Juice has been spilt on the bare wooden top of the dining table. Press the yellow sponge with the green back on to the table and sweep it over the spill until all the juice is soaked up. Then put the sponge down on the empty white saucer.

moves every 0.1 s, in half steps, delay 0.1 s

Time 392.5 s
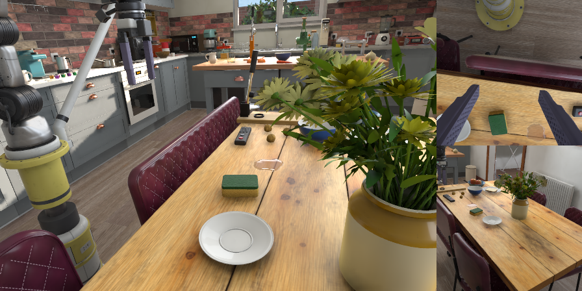C523 R445522424500600500532500595080e374442424

hold
R506506496500498498500
R516514493498496496500
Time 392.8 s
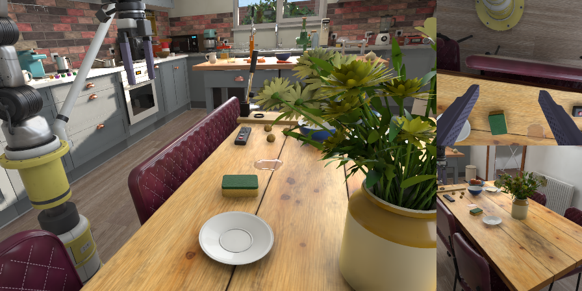C523 R445522424500600500532500595080e374442425

R531526486497496492500
R548538477497494490500
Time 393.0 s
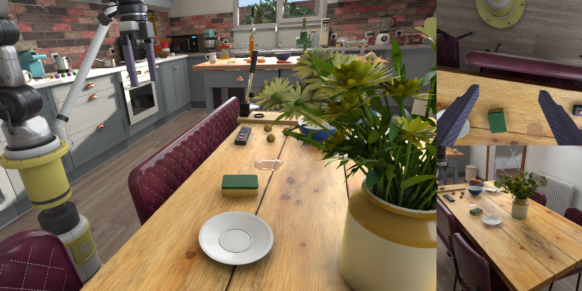C523 R447524423502600499530500595080e375442424

R560550470497494490500
R570558466497494488500
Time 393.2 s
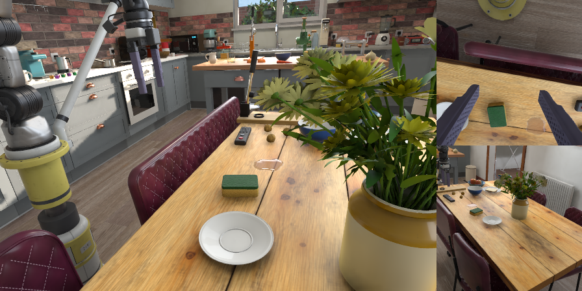C523 R453529420506600498528500596080e379443424

R574560465497492488500
R574562465497492488500
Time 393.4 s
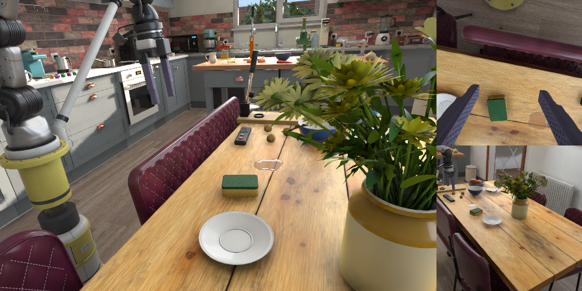C523 R461535417510599497526500597080e385445423

R572564465497492486500
R572564467497492484500
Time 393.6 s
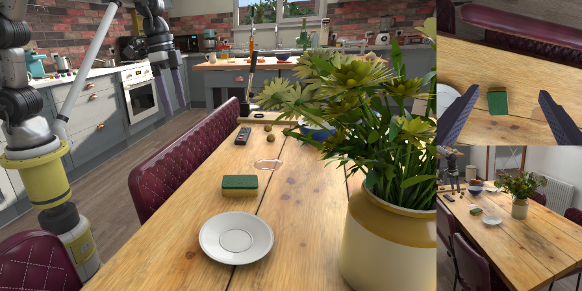C523 R469542413515599497523500597080e392448421

R570566466497492486500
R570566466497492486500
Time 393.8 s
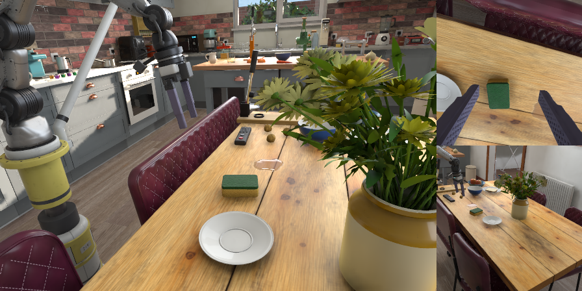C523 R477549409520598496520500598080e399452420

R568568468497492486500
R568568468497492486500
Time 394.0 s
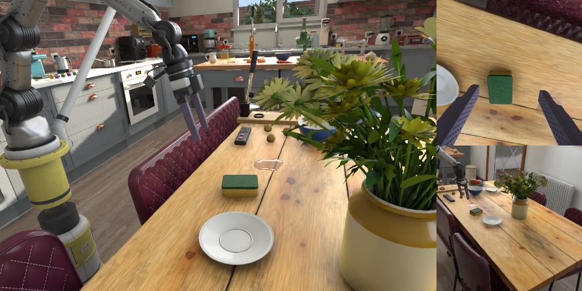C523 R484557406525597496517500599080e406456418

R562566472497492488500
R556562474499494488500
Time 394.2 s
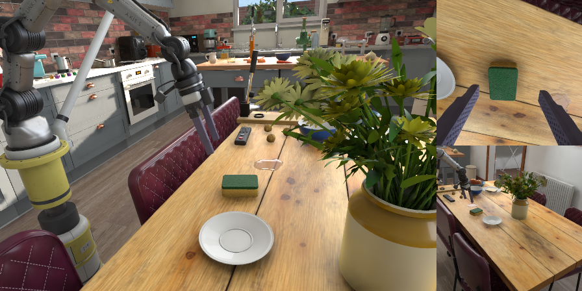C523 R492564402530595496514500599080e412462415

R543550481499494488500
R529534486499494490500
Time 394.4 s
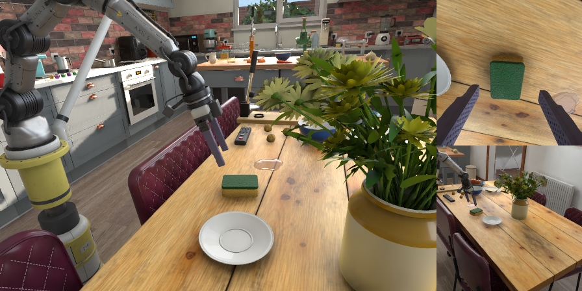C523 R497571400534594496511500599080e418467413

R517518491
hold
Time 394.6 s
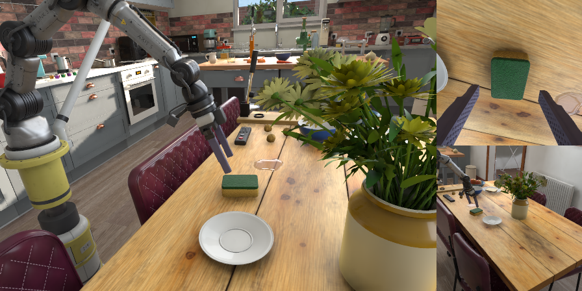C523 R500574398537593497509500600080e420470412

R500502500500500498500
hold
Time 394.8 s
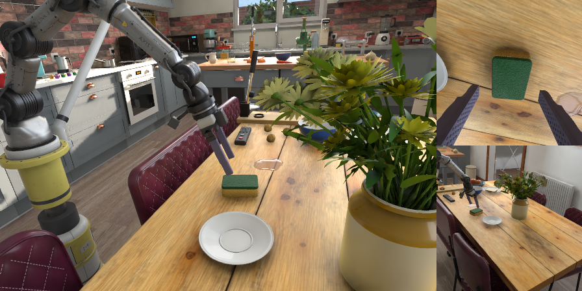C523 R501574398537593497509500600080e421471411

hold
hold
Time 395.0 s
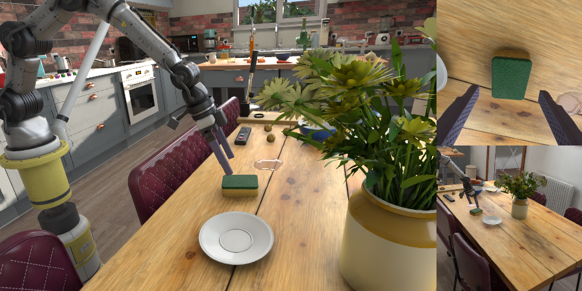C523 R500574398538593497509500600080e421471411

R504510500
R510522501
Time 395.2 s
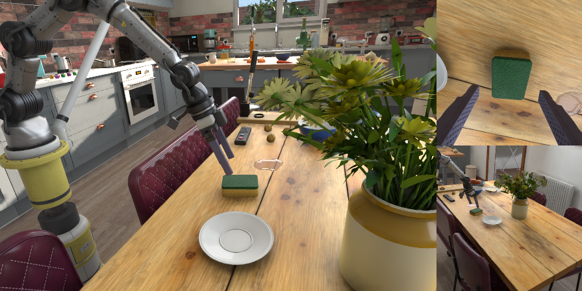C523 R500574398538593497509500600080e421471411

R516538501
R522548499
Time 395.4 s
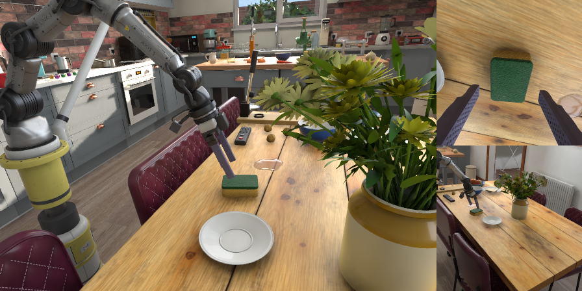C523 R502578398538593497509500600080e422473411

R520552499
R518548499
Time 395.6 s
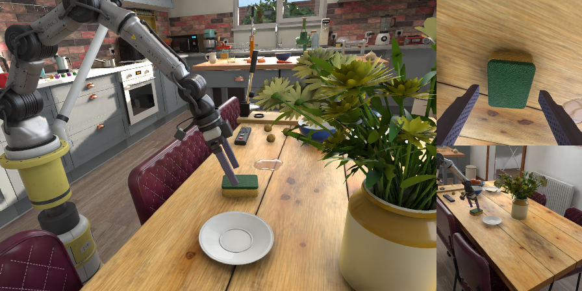C523 R504583398537593497509500600080e426477411

R514538499
R510526499
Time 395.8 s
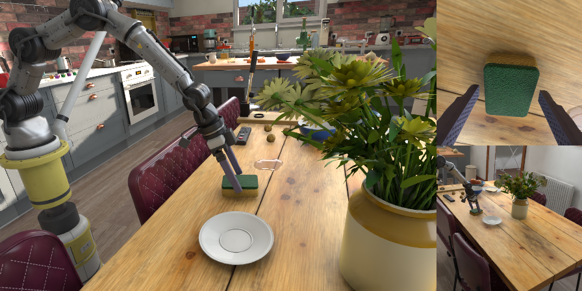C523 R506588398537593497509500600080e428481410

R506512498
hold
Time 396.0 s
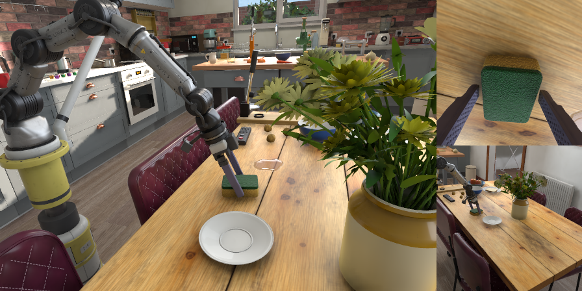C523 R507591398537593497509500600080e430483410

hold
R500500500500500500462
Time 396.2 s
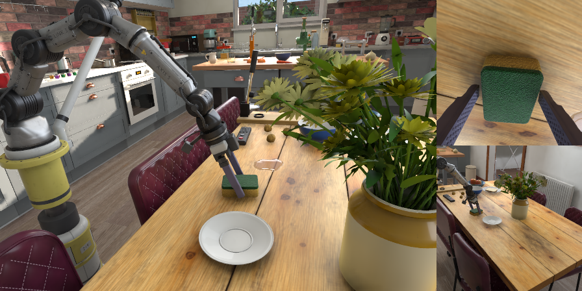C523 R507591398538593497509500600080e430484410

hold
hold
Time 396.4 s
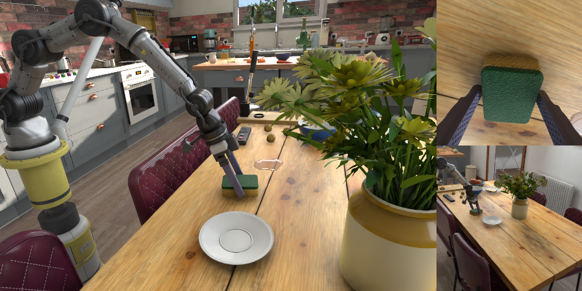C523 R507591398538593497509500600066e430484410

hold
hold
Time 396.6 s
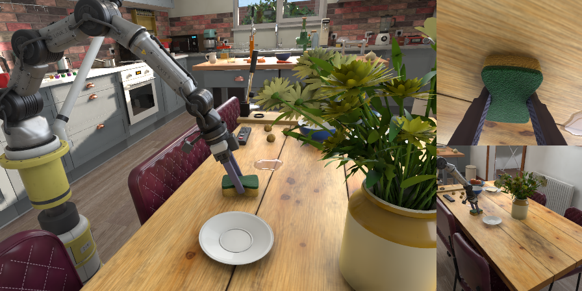C523 R507591398538593497509500600044e430484410

hold
hold
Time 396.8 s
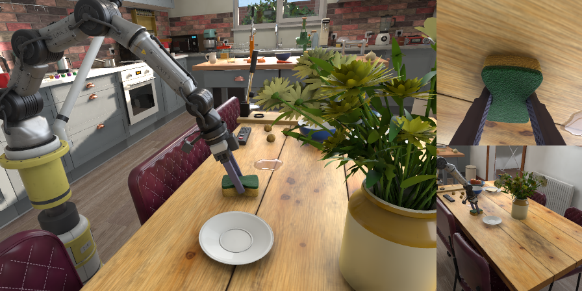C523 R507591398538593497509500600044e430484410

hold
R500488500
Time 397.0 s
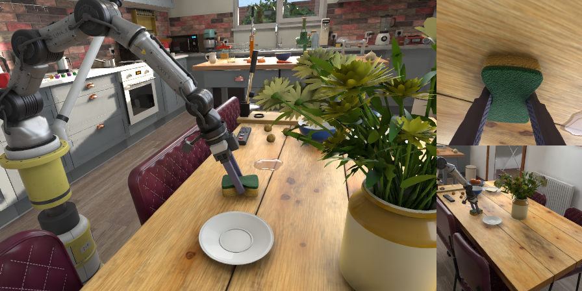C523 R507591398538593497509500600044e430484410

R504474504500498500500
R519462515500496500500
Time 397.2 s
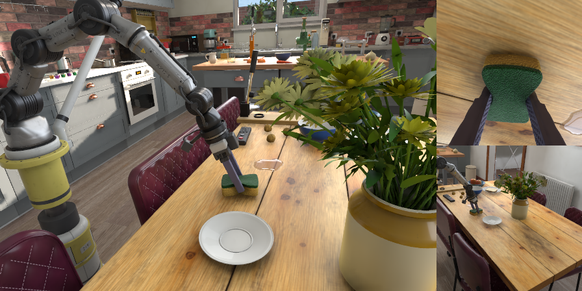C523 R507589398537593497509500600044e430483410

R534462532500494500500
R553480550500494500500
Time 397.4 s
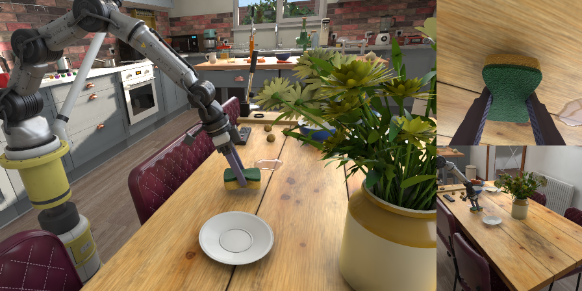C523 R510585400538593497507500600044e430482411

R566498560500494500500
R564506558500494500500
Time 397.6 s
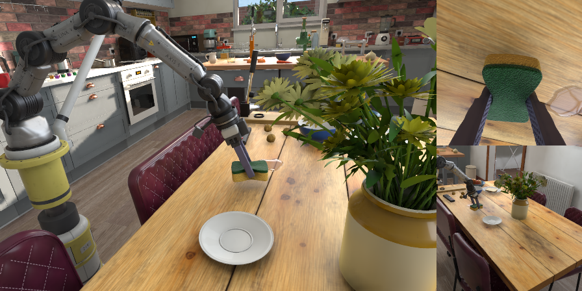C523 R516583406537593498505500600044e432483414

R557506552500494500500
R542506539500494500500
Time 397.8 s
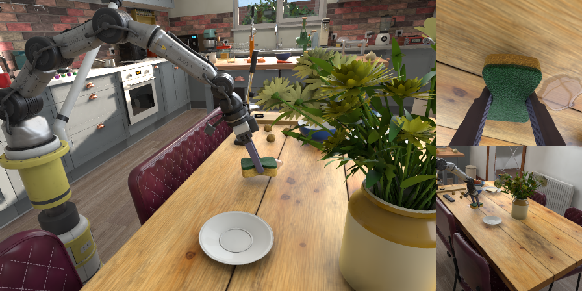C523 R523584412537593499503500600044e436488417

R526504526500494498500
R513500511
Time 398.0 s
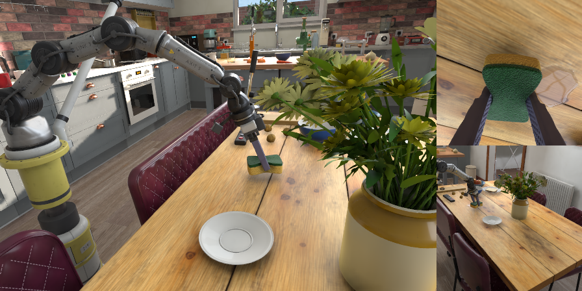C523 R527585416537593500500500600044e438492420

hold
hold
